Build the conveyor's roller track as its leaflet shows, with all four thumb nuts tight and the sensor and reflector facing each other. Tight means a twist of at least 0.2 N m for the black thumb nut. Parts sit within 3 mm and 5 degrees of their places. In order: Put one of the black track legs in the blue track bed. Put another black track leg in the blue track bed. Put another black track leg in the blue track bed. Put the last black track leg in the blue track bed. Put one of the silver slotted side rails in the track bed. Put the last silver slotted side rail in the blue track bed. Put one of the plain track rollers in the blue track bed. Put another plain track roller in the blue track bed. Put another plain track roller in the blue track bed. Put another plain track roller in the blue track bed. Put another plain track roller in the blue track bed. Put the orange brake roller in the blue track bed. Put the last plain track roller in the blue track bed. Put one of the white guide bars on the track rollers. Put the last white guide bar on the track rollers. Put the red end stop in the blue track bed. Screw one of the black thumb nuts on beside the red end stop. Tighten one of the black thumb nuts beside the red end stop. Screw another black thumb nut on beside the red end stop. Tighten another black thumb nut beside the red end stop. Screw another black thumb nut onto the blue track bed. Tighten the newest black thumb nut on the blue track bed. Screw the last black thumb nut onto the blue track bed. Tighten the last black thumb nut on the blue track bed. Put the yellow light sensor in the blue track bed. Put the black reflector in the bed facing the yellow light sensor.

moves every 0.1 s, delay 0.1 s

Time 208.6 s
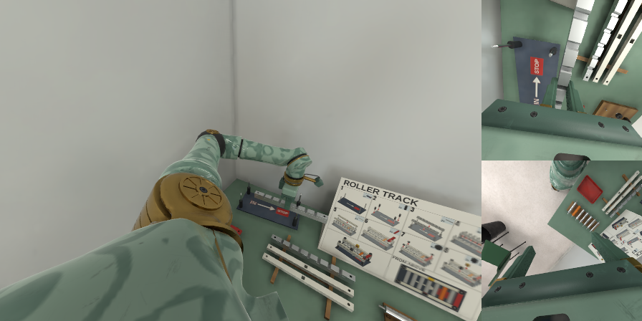C532 R591527217500600500468500595110e575495150 L546626369500600499454499411018e477556364 E572532

L488491552501497500500
L493495553500497500500
L496497553501497500500
L497499551501497500500
L498506538501498500500
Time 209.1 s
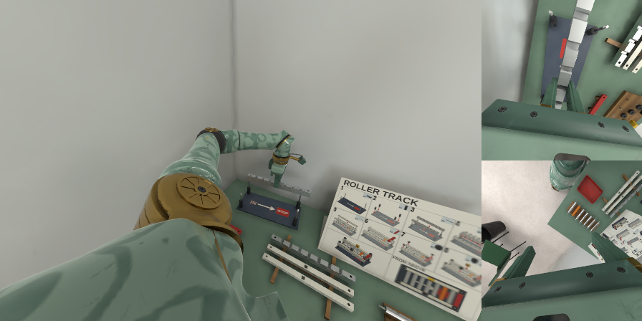C532 R591527217500600500468500595110e575495150 L540623397500600499459499409018e477555364 E572532

L499513524501498500500
L500511511
L501506503
hold
L500500499
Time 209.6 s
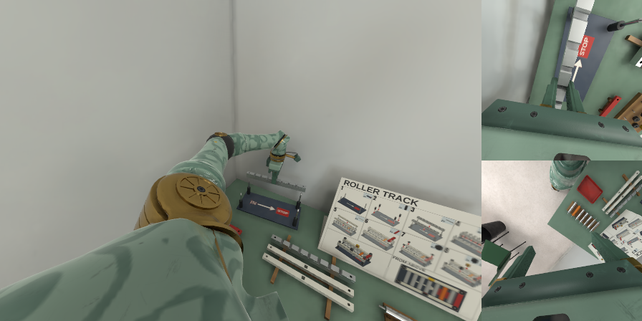C532 R591527217500600500468500595110e575495150 L540627406501600500461500408018e483558363 E572532

hold
hold
L499503499
L499508500
L499510500
L500510500
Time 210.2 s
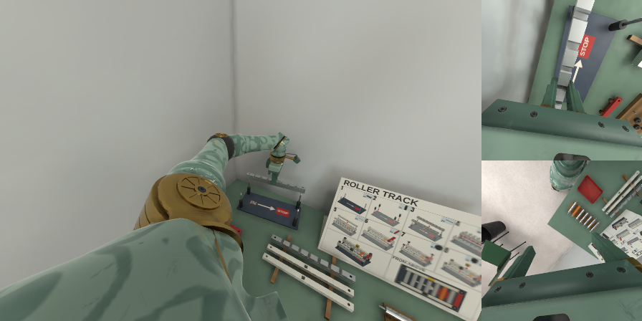C532 R591527217500600500468500595110e575495150 L540630406500600500461500408018e484559363 E572532

L500509499
L500509499
L500510500
L500512500
L499518499
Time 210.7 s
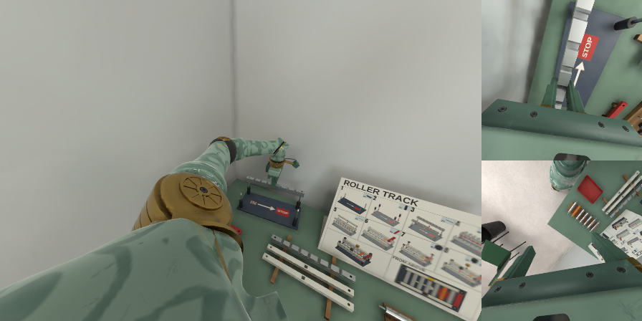C532 R591527217500600500468500595110e575495150 L540636406501600500460500408018e486562363 E572532

L499522499
L500519500
L500511500
L499504499
hold
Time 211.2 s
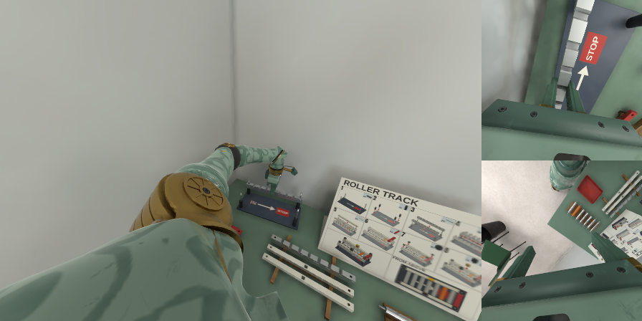C532 R591527217500600500468501595110e575495150 L540646406501600500460500408018e489567361 E572532

hold
L500500500
hold
hold
L500501500500500500511
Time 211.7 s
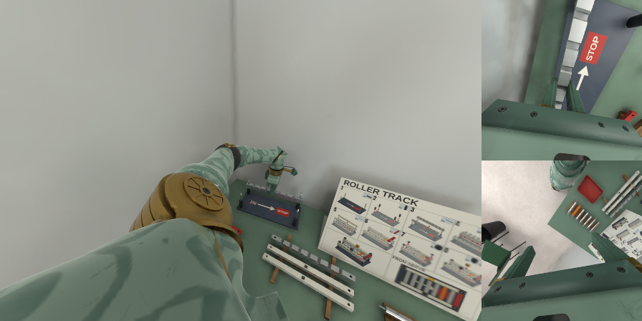C532 R591527217500600500468500595110e575495150 L540646406500600500461500408018e489567361 E572532

hold
hold
hold
hold
hold
L500490500
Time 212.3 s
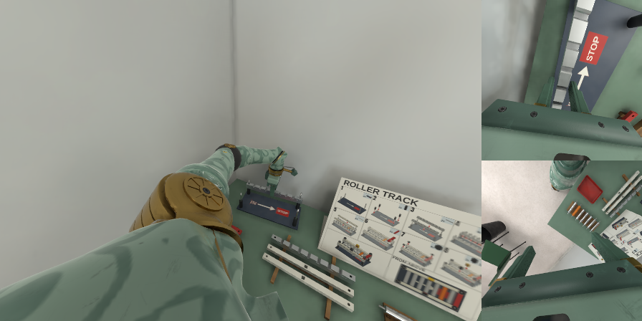C532 R591527217500600500468500595110e575495150 L540646406500600500461500408029e489567361 E572532

L499480497
L499474485500501500500
L499474470500502500500
L498483456500502500500
L498493447500502500500
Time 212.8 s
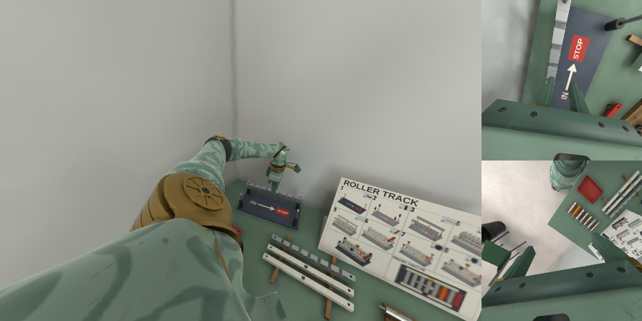C532 R591527217500600500468501595110e575495150 L540636398500600501459501409029e481561363 E572532

L499499443499503500500
L502500443499503500500
L507500443499503501500
L511500444499503501500
L517500445499503500500
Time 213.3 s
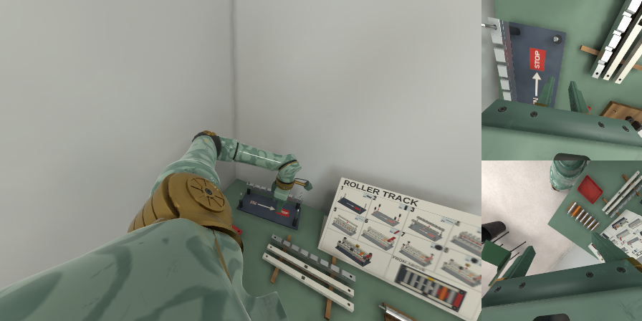C532 R591527217500600500468501595110e575495150 L542635368500600501454501411029e473557363 E572532

L522499447499503500500
L526499450499503500500
L530500452499503500500e535516496
L530501453
L528503458500502500500
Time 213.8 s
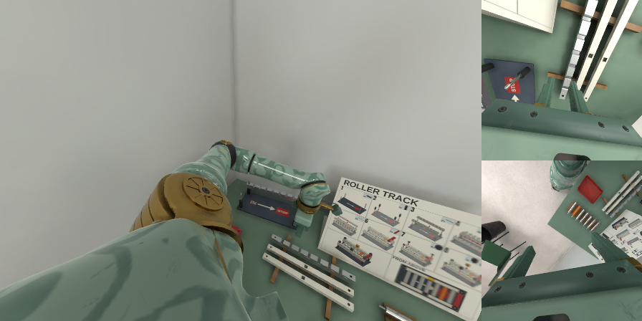C532 R591527217500600499468501595110e575495150 L555635341500600500450500414029e486565362 E572532

L518510473500502500500
L507516489
L500512497
hold
L500500500
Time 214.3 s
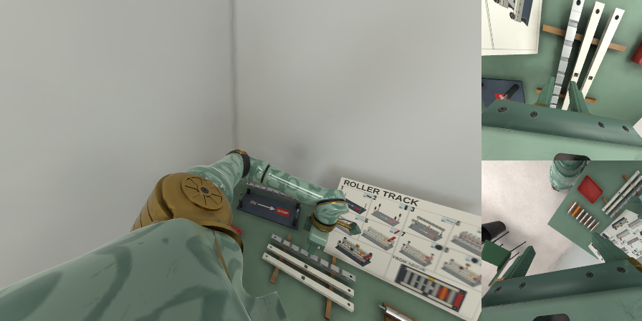C532 R591527217500600500468501595110e575495150 L561640331499600500448500415029e497571359 E572532

hold
L500501500
L500508500
L500517500
L500525500
